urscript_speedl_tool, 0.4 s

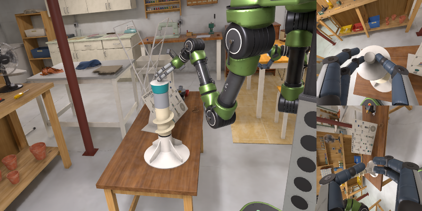R 537 414 1411, -74 56 37, 60 80 -1, 16, tips 0 -17 130, 12 16 131, -12 16 131. L -27 375 1200, -83 56 -7, 15 35 93, 29, tips 0 23 148, 12 -30 146, -12 -16 151. Base. Camera 852, -4 41 91, 100 10 0

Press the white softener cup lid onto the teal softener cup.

speedl(in_tool([0.000, -0.001, 0.003, 0.00, 0.00, 0.00]), a=5) # right
rq_move(223) # right
set_thumb([0.000, 0.000, 0.000]) # right
set_index([0.000, 0.000, 0.000]) # right
set_middle([0.000, 0.000, 0.000]) # right
speedl(in_tool([0.010, -0.003, -0.001, 0.00, 0.00, 0.00]), a=5) # left
rq_move(225) # left
set_thumb([0.000, -0.035, -0.022]) # left
set_index([0.000, 0.000, 0.000]) # left
set_middle([0.000, 0.000, 0.000]) # left
set_base([0.000, 0.000, 0.000])
